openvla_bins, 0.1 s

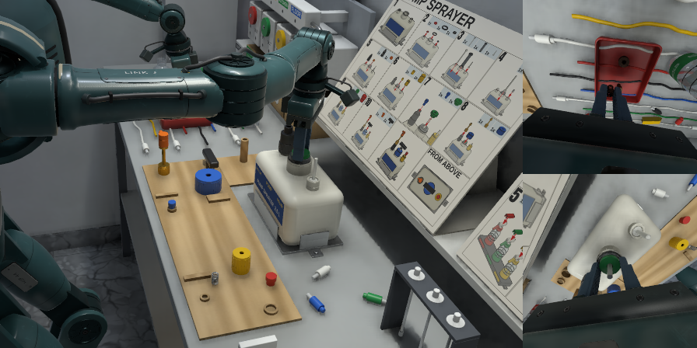R 78 -48 1141, -7 86 50, -30 46 -83, 35. L -199 -209 1545, 10 84 53, -21 -50 84, 12. Base. Camera 689, 7 -86 -50

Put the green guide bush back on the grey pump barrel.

128 128 128 128 128 128 68 127 135 133 128 128 128 22 128 128 128
